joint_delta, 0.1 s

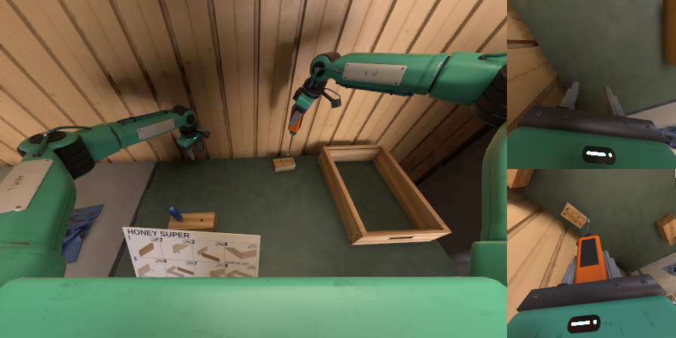R joints 107 33 -113 81 -68 64 164, 718 -163 1183, 14 24 -96, -85 52 0, 42. L joints 80 33 -97 65 87 -76 -87, 726 278 983, -1 0 -100, -86 50 1, 48. Torso joints 792. Base. Head 0 50. Camera 137 2 1578, 64 0 -77, 0 -100 0

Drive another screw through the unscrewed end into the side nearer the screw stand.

R501501500502500500500490 L500500500502499500501500 B495501462
